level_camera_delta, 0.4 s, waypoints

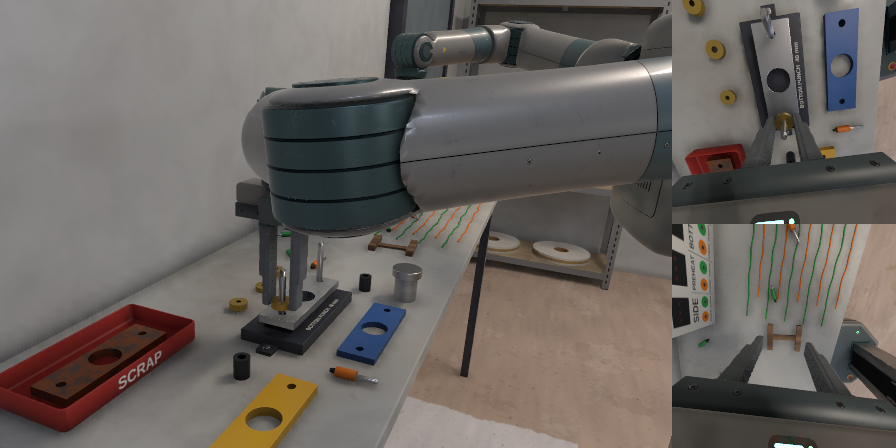R 159 227 1153, 0 100 0, 93 0 -37, 72. L -59 329 694, 0 100 0, 93 0 -37, 31. Base. Camera 1194, 2 29 96, 100 -6 0

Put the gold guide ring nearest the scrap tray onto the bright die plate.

R500500500 L500512500500500500469
